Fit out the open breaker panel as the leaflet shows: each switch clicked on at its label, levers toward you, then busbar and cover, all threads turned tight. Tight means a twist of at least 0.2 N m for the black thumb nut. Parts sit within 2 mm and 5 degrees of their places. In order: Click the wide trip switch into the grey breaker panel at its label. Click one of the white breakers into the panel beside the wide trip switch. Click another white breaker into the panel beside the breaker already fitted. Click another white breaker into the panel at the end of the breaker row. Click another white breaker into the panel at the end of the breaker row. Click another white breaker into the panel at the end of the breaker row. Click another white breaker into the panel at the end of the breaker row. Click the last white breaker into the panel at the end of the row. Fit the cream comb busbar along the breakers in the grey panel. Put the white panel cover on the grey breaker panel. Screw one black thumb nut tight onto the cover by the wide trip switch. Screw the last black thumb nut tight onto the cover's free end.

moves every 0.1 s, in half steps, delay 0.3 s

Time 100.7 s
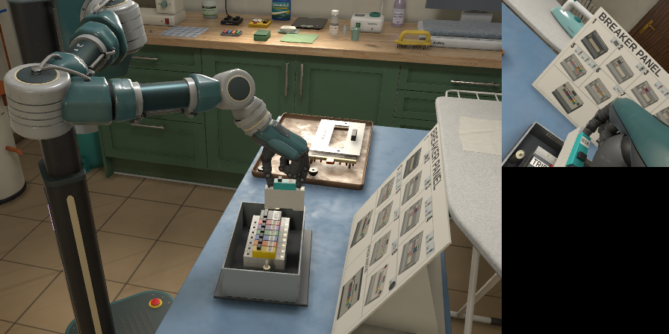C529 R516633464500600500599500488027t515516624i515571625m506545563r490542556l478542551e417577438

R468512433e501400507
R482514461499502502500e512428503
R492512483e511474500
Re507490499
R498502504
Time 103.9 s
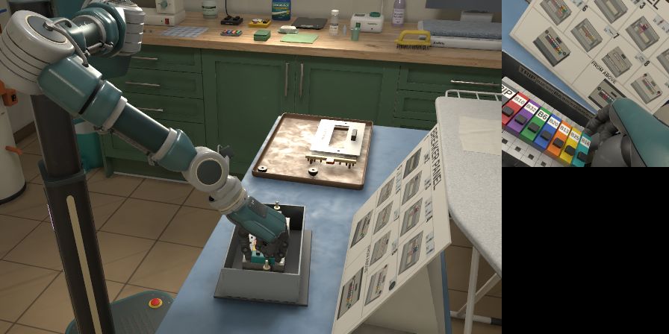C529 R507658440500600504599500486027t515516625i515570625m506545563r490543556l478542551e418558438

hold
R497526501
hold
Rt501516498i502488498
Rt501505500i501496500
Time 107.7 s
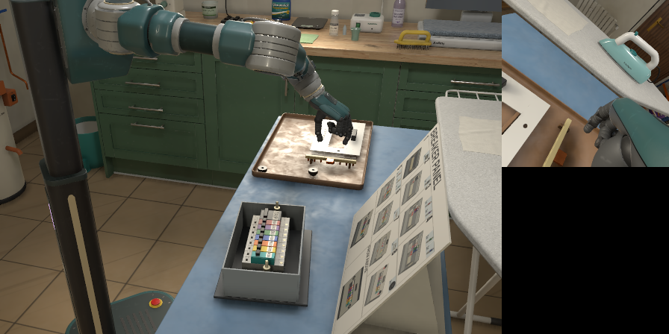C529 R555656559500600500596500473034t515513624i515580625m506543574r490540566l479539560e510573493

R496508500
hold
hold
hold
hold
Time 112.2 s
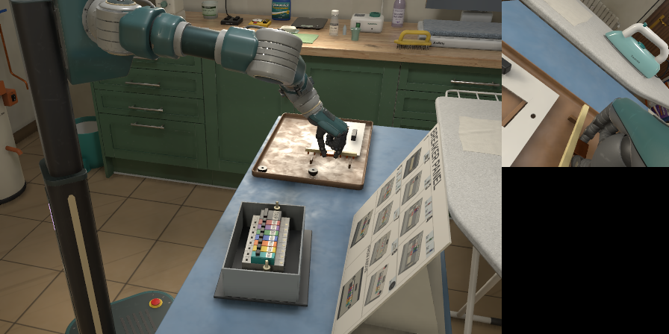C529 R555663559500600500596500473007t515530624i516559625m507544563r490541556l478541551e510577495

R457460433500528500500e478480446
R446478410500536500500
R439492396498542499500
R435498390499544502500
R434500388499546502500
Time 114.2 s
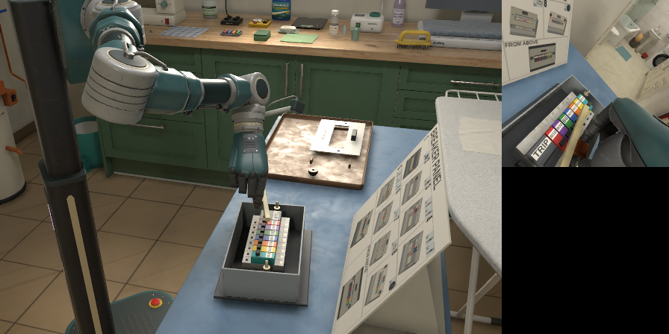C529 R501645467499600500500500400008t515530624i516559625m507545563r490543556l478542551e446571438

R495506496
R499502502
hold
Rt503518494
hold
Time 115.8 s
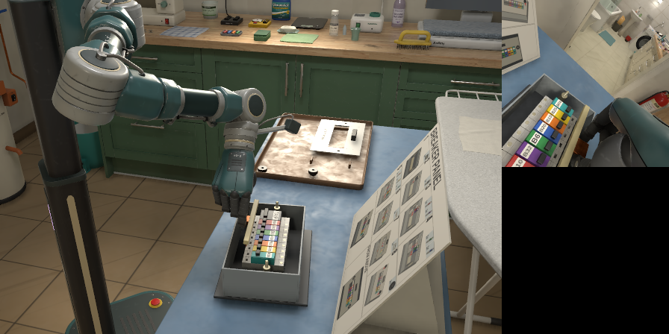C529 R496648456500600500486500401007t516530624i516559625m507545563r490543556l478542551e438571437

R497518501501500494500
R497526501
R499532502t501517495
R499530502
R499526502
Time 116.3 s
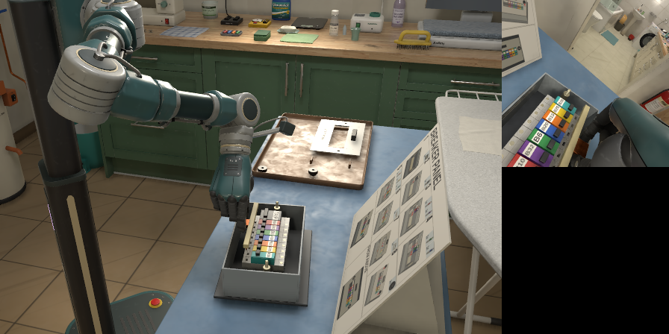C529 R496651457506600500486501401007t516530624i516559625m507545563r490543556l478542551e437570436

R499518502498500499500
R499514502e519492502
Re517490501
R498502504
hold
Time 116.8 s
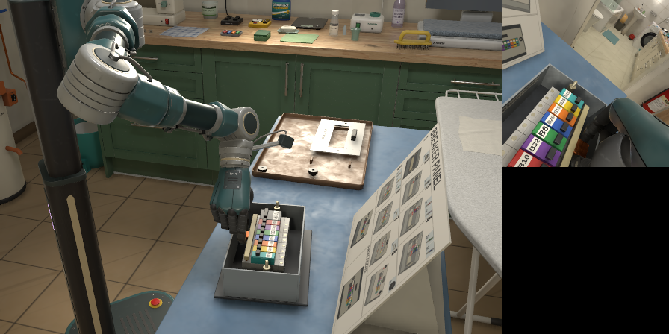C529 R496658457506600499486500401007t515530624i516559625m507545563r490543556l478542551e441570437

hold
R499498502t501513496i502487496
R499496502t501504499i501496499
R499486502501500503500t500499500i500501500
R499476502500500504500t500498500
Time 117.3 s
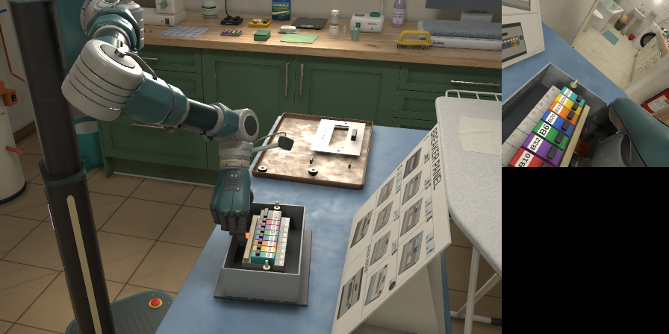C529 R496659457506600499486500401007t515530624i516559625m507545563r490543556l478542551e443569437

R499462502499500506500t500498500i500501500
R499452502501500507500t500498500i500502500
R499456502501500507500t500495500i499507500m500500502r500499502l500499501e482504496
R499468502i499508500r500497503
R501484503499500502500t500497500m500499507r500498506l501498505
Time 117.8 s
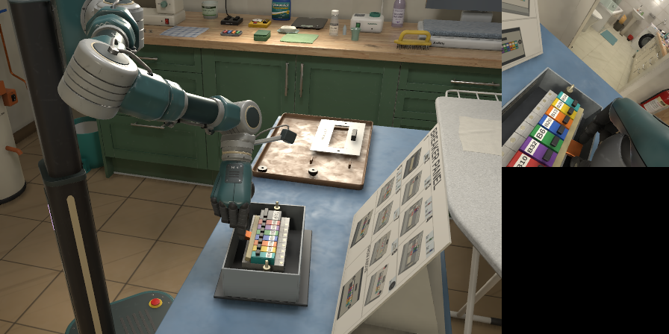C529 R496653457503600500486500401011t515527624i516561626m507545563r490543556l478542551e441568437

Rm500499504r500499504l501499503
Rm499499507r500500503l501499506
Rm499500505r500500502l500499504
Rm500500501r500500502l500500501
Rt500497501i501505501m500500503r500500502
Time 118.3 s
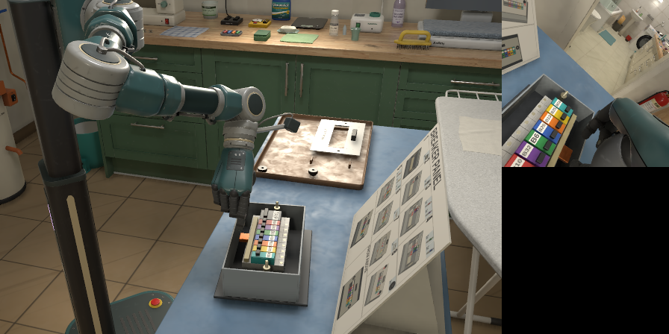C529 R496648457500600500486500401019t515523624i515570626m507544568r490540561l479540555e438568437

Rt500486502i502516502m499501519r500500502
R499498502t500474501i504527500m498527547r500500502l500500501
Rt500470498i507526498m498552549r500500502
Rt500477497i506520497m500561532l500500502
Ri505511497m502538508
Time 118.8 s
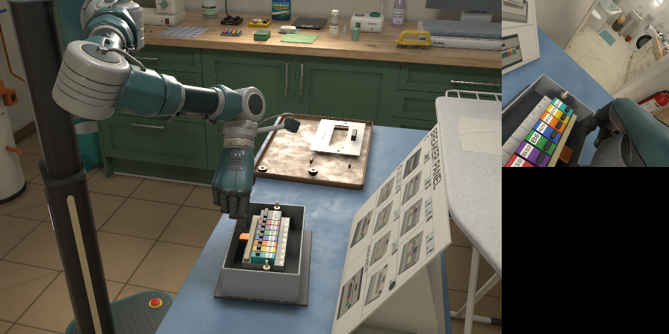C529 R496648457500600500486500401031t515515626i516581628m506542583r490540564l478540556e439568437

Ri502505499m502519500
Rl501500501
Rt500502500i500493501m500496500l501499501
R504496511500498500500t500508501i500487501m500488500
R512494523500494500500t500513501i500486501m500488500
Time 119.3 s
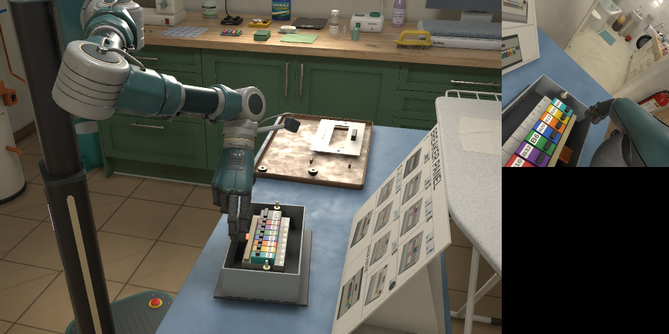C529 R496648457500600500486500401096t515488623i523606624m506604625r490540566l478540558e438568437

R526492546500486500500t500515501i500488500m500488500
R537494569500480500500t500513500i500488500m500488500
R549496592500474500500t500513500i500489500m500488500
R559498605500470500500t500514500i500488500m500488500
R564498613500468500500t500513500i500490500m500488500
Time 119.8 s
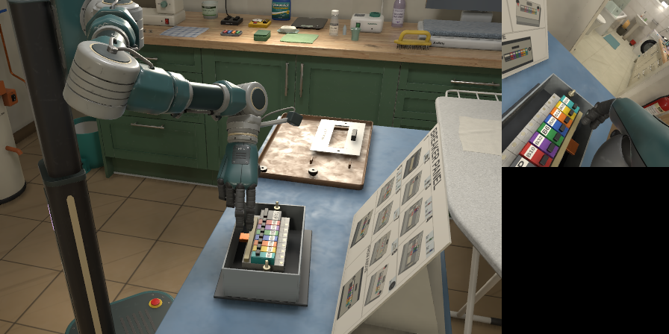C529 R499646463500600500492500400073t515502624i523589626m506591625r490540566l479539559e443568437

R565498616500468500500t500509500i500495500m500495500
R563498615500468500500t500502500i500496500m500495500
R562498613500468500500t500502500
R559500614500468500500t500502500i500497500
R559500614501468498500t500501500i500499500e588496578
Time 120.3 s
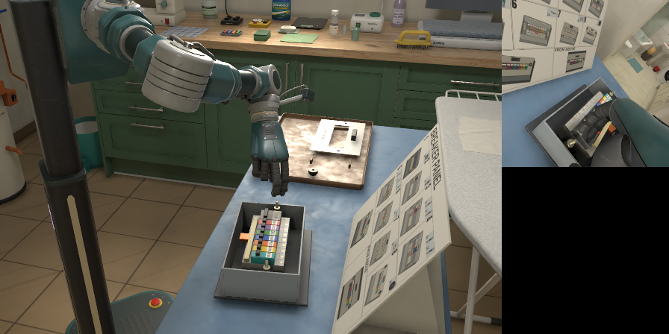C529 R515646490500600500519500402040t515520624i523574626m506575625r490540566l479539559e470570446

R562498613501468498500t500501500
R564496613501466498500i500501500
R560498612502466501500
R560498612502468501500
R560498612501468498500e549494587
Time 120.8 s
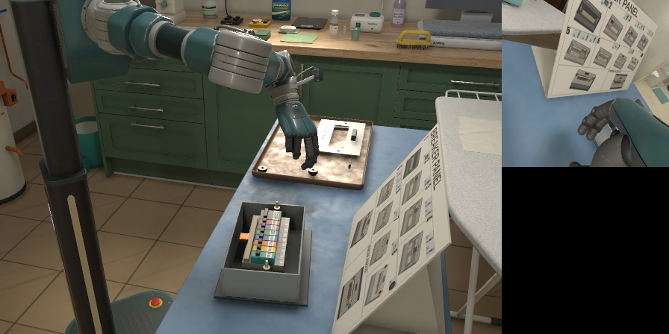C529 R532646519500600499546499411036t515521624i523572626m506573625r490540566l479539559e495571466

R561498614501468498500e542494588
R561498614501468498500
R562498613501468498500
R562500613501466498500
R562498613501466498500
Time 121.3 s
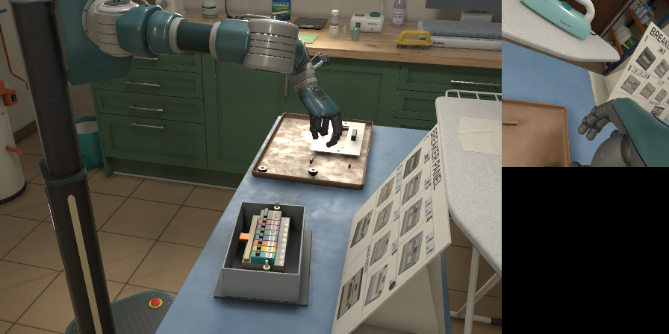C529 R548646548499600500569500428037t515521624i523573626m506572625r490540566l479539559e509570489

R560498612501468498500
R560498612503468499500
R561500610503468499500
R557502604501470498500
R547512586501474498500
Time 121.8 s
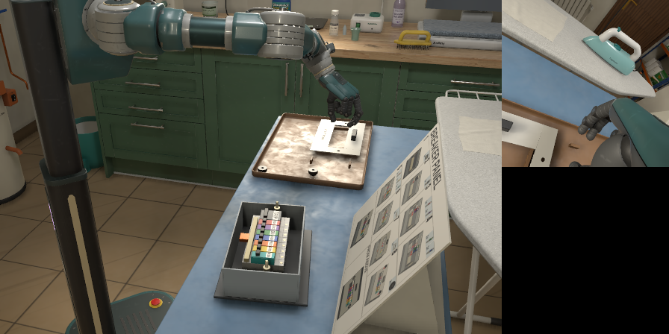C529 R565646576499600499587500451037t515521624i523573626m506572625r490540566l479539559e515572513

R536524566501480498500
R522542538501488498500
R510552517
R501556503501498498500
R498548499
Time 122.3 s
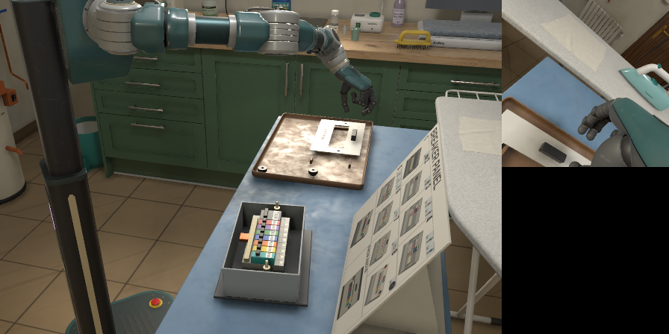C529 R578650599499600499596501472037t515521624i523573626m506572625r490540566l479539559e514576535

R496536498501500498500
R496522500
hold
hold
hold
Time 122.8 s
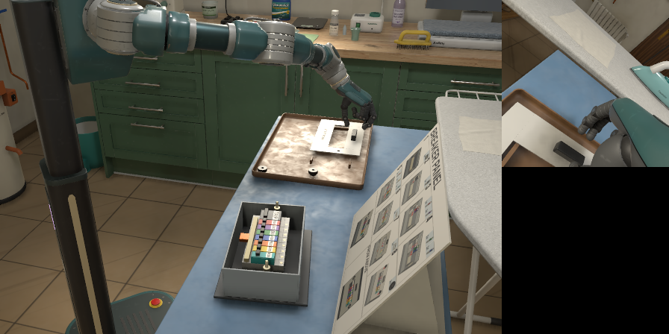C529 R579662600500600500596500473037t515521624i523573626m506572625r490540566l479539559e512584540

hold
hold
R496498500
R494498499
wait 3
R497504501t500503500i500497500m500497500
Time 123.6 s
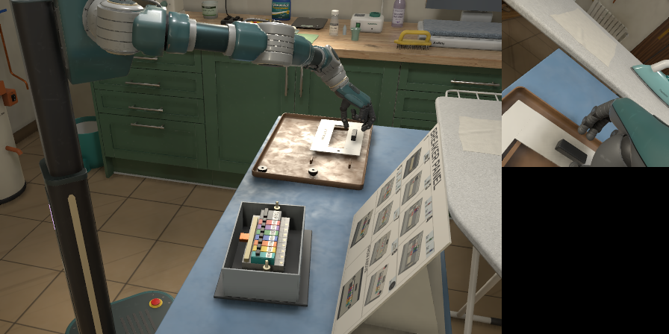C529 R578663600500600500596500473037t515521624i523573626m506572625r490540566l479539559e512584541

R497512501t500505500i500495500m500495500
R495522502i500495500
R496526500t500504500i500495500m500495500
R496524500t500504500i500495500m500495500
R496516500t500504500i500495500m500495500
R496508500t500504500i500494500m500495500
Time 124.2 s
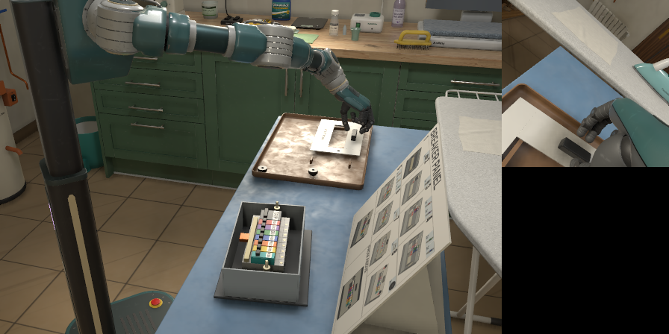C529 R578666600500600500596500473028t515526624i523568626m506568625r490540566l479539559e511586541

Rt500504500i500494500m500495500
Rt500504500i500494500m500495500
Rt500504500i500494500m500495500
Rt499500500i500499500m500495500
Rt500504499i500497499m500499499
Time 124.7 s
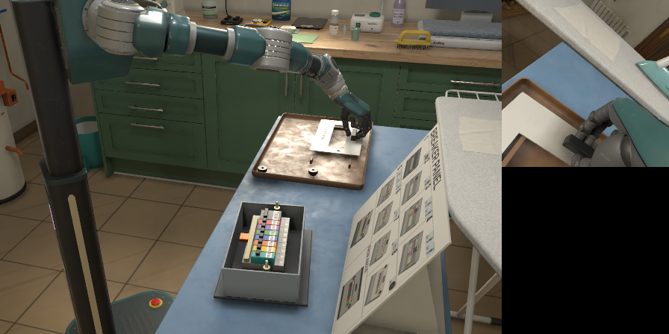C529 R578669600500600500596500473014t515531624i523560626m506560625r490540566l479539559e510588543

Rt501512496i499494497m500496497r500500498l500500498
Rt502520493i498491496m500494496r500500497
Rt502521492i498490496m500492496l501500497
Rt502520493r500500497
Rr500500497l501501497
hold
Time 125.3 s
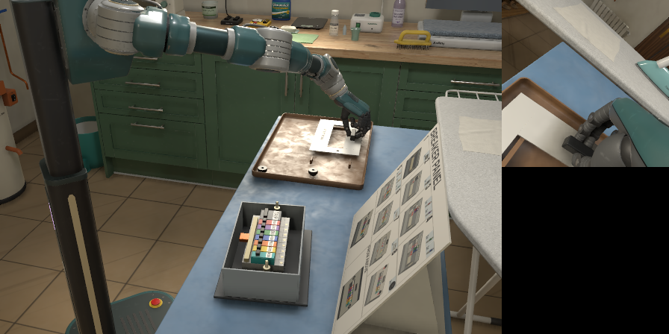C529 R578669600500600500596500473010t515533624i524557625m506557625r490540564l479539558e510588543

R497496501m499492496r500500497l500500498
R497486501r500500497l500500498
R497472501
R496448498
R496428498r499501498l500501498
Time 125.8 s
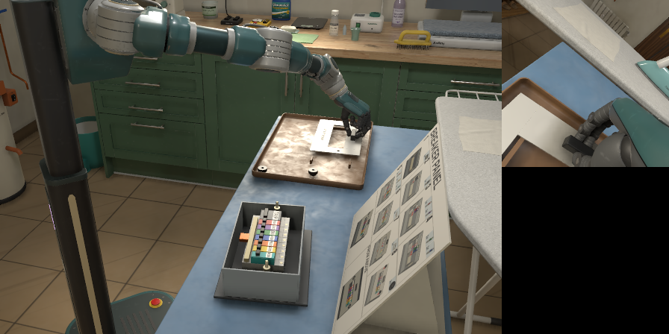C529 R578669600500600500596500473009t515533624i524557625m507557625r491540560l479540554e510588543

R494412493
R490410487
R481422463m499492497r500502499l500501499
R471444437
R461468406501498503500
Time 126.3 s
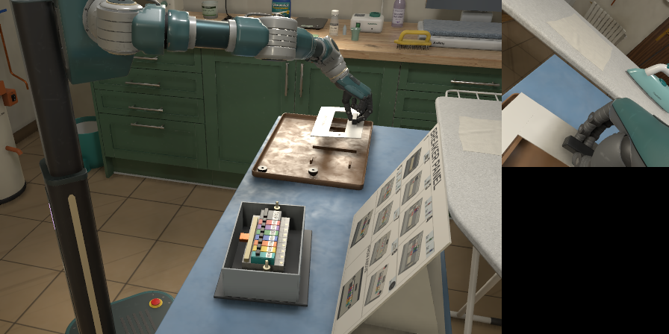C529 R578653599500600500596500473009t515533624i524557625m506557624r490541557l479541551e513580538

R453486388501496503500
R447496376
R446498374499496502500
R446500374
R446500375500496504500
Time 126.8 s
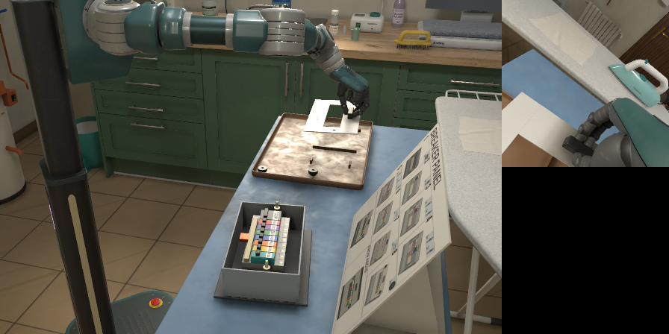C529 R570643579500600501597500475009t515533624i524557625m506557625r490542556l478541551e515570514

R446500375
R446500374501496503500e435496380
R446500374
R447498376499496502500
R447498376
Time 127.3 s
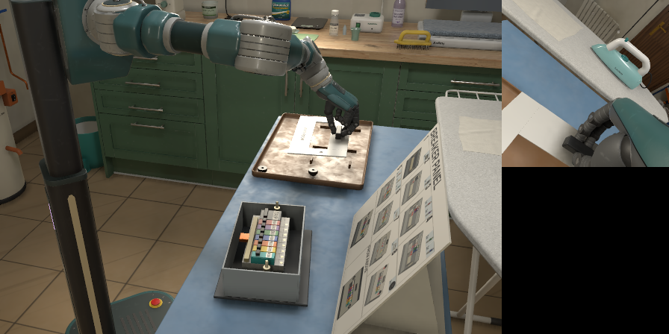C529 R556643546499600501597502478009t515533624i524557625m506557625r490542556l478541551e505569481

R447498376499496502500
R447498376501496503500
R446498375
R446498375499498502500e364514438
R448500374499498502500e362514450
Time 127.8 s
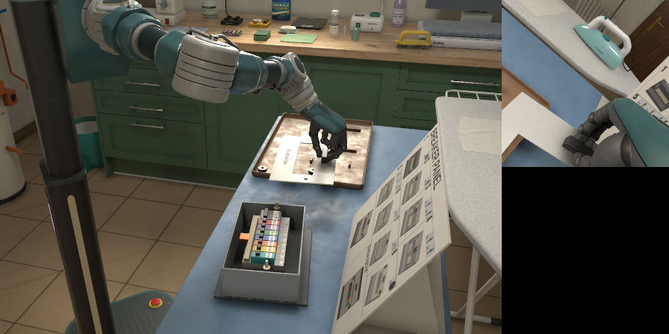C529 R543643514498600501598503481009t515533624i524557625m506557625r490542556l478541551e481569453

R447498376501496503500e365508464
R448498374e371496476
R448500379499498502500e386490487
R452502385499498502500e406486496
R461508406e430486500
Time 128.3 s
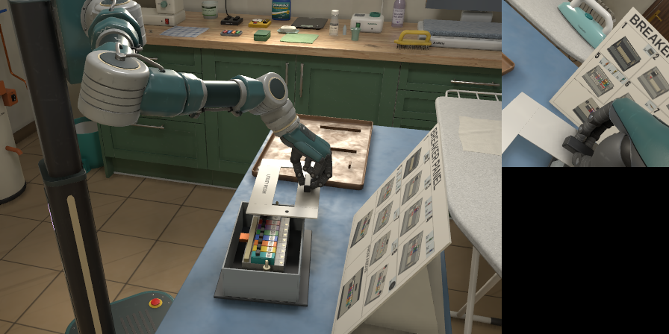C529 R530643482496600501599504484009t515533624i524557625m506557625r490542556l478541551e446572438

R472512431500498500500
R485514460
R493512482
R497508497
hold
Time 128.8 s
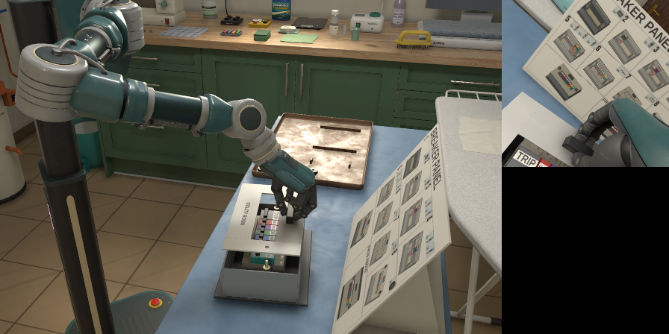C529 R520645457495600501599505485009t515533624i524557625m506557625r490542556l478541551e423569436

hold
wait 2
R500498504
R502500505
R502500505
hold
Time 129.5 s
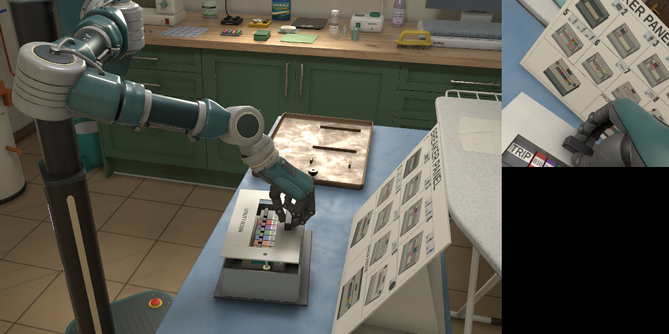C529 R519647456495600501599505485009t515533624i524557625m506557625r490542556l478541551e422568437

hold
R501502503499498502500
R501508503497498501500
R501516503
R500522504
R501522503
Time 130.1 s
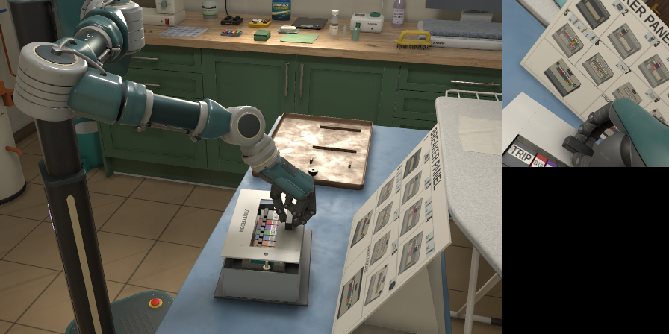C529 R519647456495600501599505486009t515533624i524557625m506557625r490542556l478541551e423569436

R499520502
R499514502e506512501
R498510504
R499504502
hold
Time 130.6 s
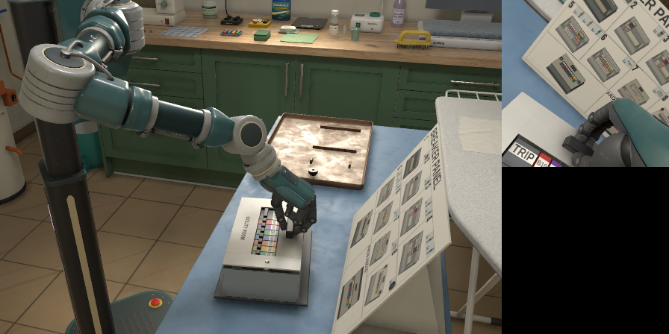C529 R520652456495600500599505486009t515533624i524557625m506557625r490542556l478541551e425569436

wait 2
Rt501510497i499495498m500496498
R498496504t500501500i500499500m500499500
R500488504t500499500i500501500m500501500
R500480509t500499500i500502500m500502500
R503472523500504500500t500499500i500503500m500503500
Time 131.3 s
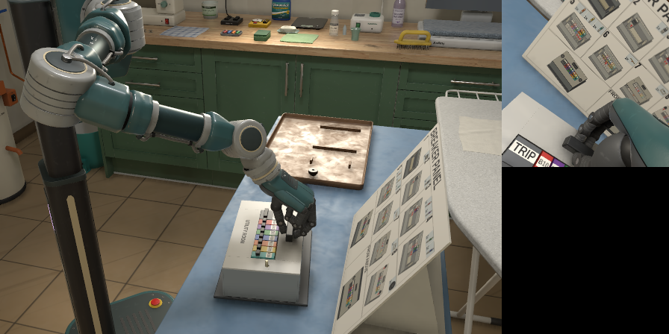C529 R520654456495600500599505486010t515533624i524557625m506557625r490542556l478541551e425571436

R508466545500508500500t500498500i500503500m500503500
R516472577500514500500t500492500i500510500m500509500r500500503l500500502
R524482600498518499500t500487500i500514500m500514500r500499504l500499503e561526501
R527492617498522499500t500485500i500517500m500517500r500497505l501498506
R528496624499524497500t500490500r500499506l500499503
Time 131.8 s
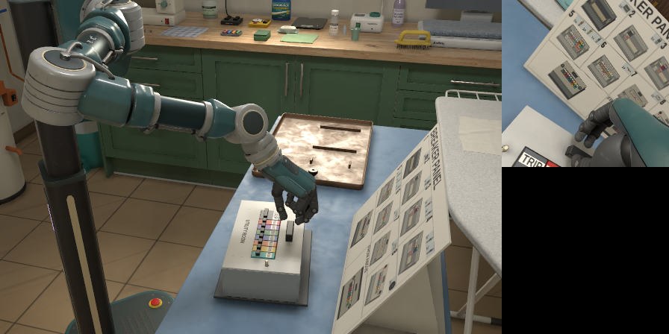C529 R521648462495600500598505482016t515530625i524561625m506561625r490542556l478541551e426570436

R529500628499524497500
R529500628499524497500r500501503l500500502
R529500628500524500500r500500502
R527498628500524500500
R526498629498524499500l500500502
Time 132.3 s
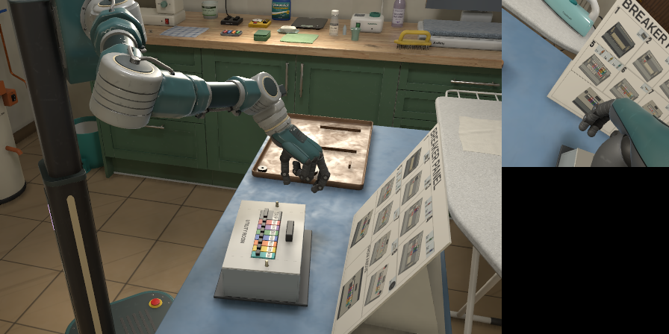C529 R529646492497600500593503463050t515514625i524579625m506579625r490541564l478540556e451573439

R526498629499524497500r500500501
R526500629499524497500e621480628
R526500625501524498500
R522504613499522497500l501499501
R517514595501518498500
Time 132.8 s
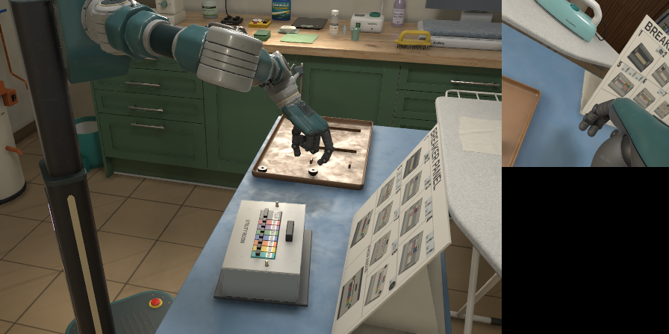C529 R536646524499600500583501444050t515514625i524579625m506579625r490540566l478540559e490568461

R511532564500512500500
R505544537500506500500
R502554516
R498558505
R497556501
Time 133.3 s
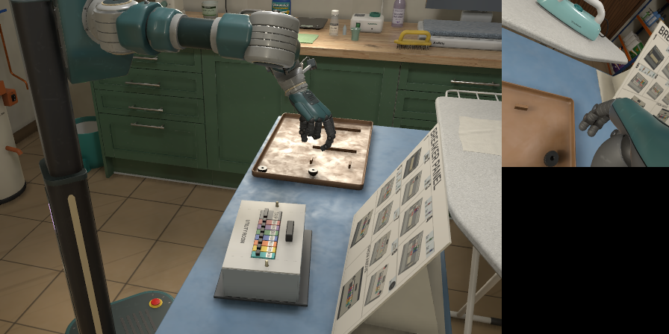C529 R542651548499600500573500432050t515514625i524579625m506579625r490540566l479539560e509568490

R497550501
R497534501
R497522501
R497508501
hold
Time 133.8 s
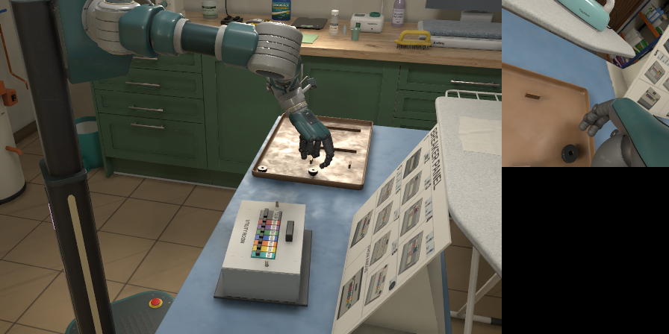C529 R542665549499600500573500432050t515514625i524579625m506579625r490540566l479539560e511575496

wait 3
R496498498
hold
R496498498
hold
hold
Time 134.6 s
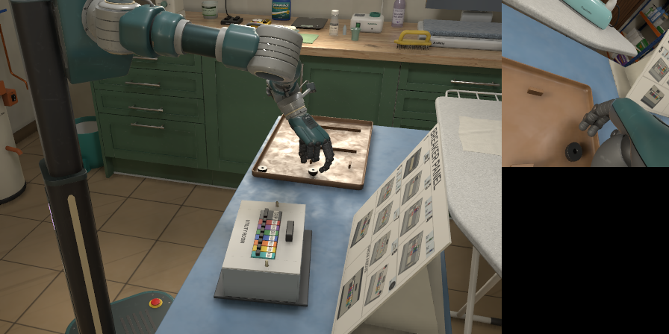C529 R542667549499600500573500432050t515514625i524579625m506579625r490540566l479539560e511576497

hold
R497504501t500506500i500494500m500495500
R497510501501502498500t500512500i500489500m500489500
R497516501t500512500i500488500m500488500
R497520501t500512500i500487500m500488500
R497518501t500511500i500492500m500490500
R497514501t500505498i499497499m500498499r500500499l500500499
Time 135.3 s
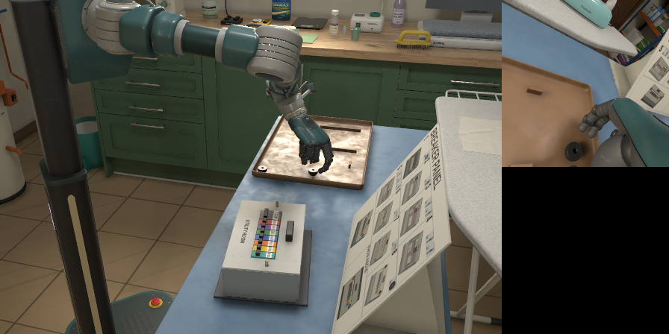C529 R542668549500600500573500431041t515519625i524574626m506574625r490540566l479539560e511577497

R497508501t501511496i499494498m500496498r500500497l500500498
Rt502518494i498491497m500493497l501500497
Rt502518494i499490497m500492497r500500497
Rr500500497l501501497
Rt502518494r500500497
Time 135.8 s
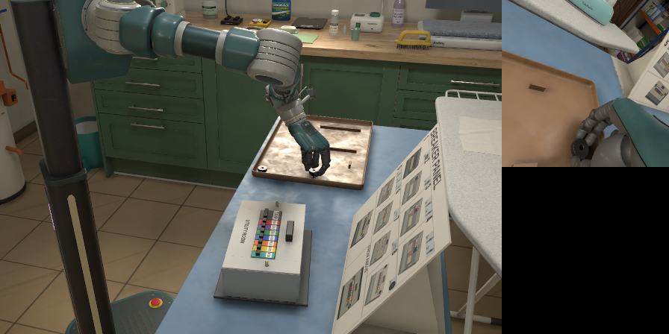C529 R542672549500600500573500431020t515529624i524564625m506564624r490540565l479539559e511579498

Rr500500497l500500498
Rr500500497l500500498
hold
Rr500501497l500501498
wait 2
R497492501i498490497r499501499l500501499
R496478500e502484501
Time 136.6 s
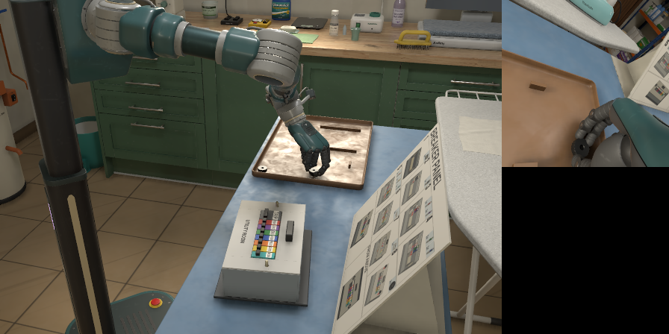C529 R542672549500600500573500431018t515530624i524563625m506563624r491541558l479540553e511579498

R497456501t502515496i498492498m500494498r499501499l500501499
R496436500t502512497i498493498m500495499r500501499l500501499
R496418500
R495410496500498500500r500501499
R490418483500490500500
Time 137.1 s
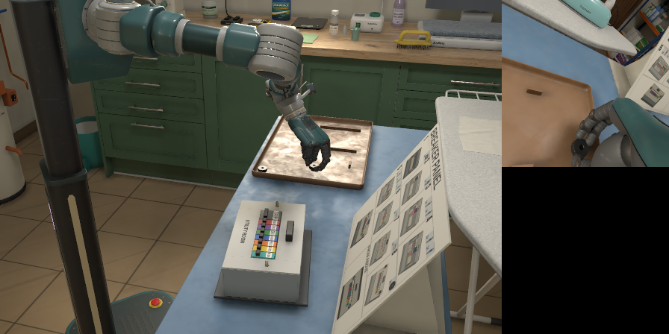C529 R542666549500600500572500431018t515530624i524563625m506563625r490542557l478541551e511576497

R483434464500482500500
R472456435498470499500t501514496i499492497m500494497
R461474415500458500500t501512497i499492498m500495498
R452488400500450500500t501513497
R448494394500448500500t501515496i498492498m499494498
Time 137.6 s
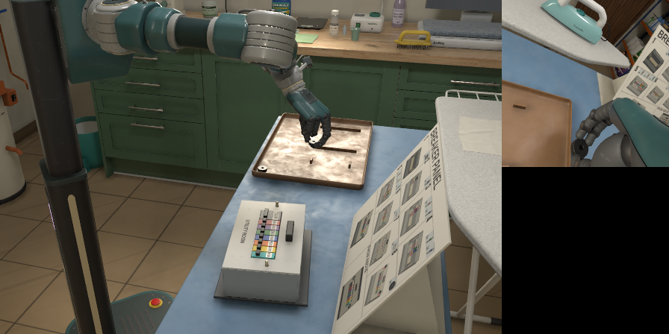C529 R540647544500600501578500438018t516530624i524563625m506563625r490543556l478542551e508567486

R447498392500446500500t502518494i498491497m499493497
R450498390500444500500t502518494i498490497
R451500389500440500500
R453500389500438500500e299508431
R455502399500438500500e332482461
